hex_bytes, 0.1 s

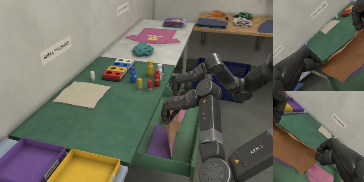R 193 640 1069, -20 98 4, -96 -21 21, 0, tips 16 43 123, 21 56 125, 4 53 125, -13 50 122, -28 52 110. L 127 636 877, -19 98 8, 90 21 -39, 0, tips 16 -42 126, 21 -54 127, 4 -48 126, -13 -47 122, -27 -49 110. Base. Camera 1553, -1 50 87, 100 1 0

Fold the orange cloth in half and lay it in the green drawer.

7F782E847800800800FFF8008008008008008008008008008008008008008008007FC7D084B800800800FE7800800800800800800800800800800800800800800800800800800
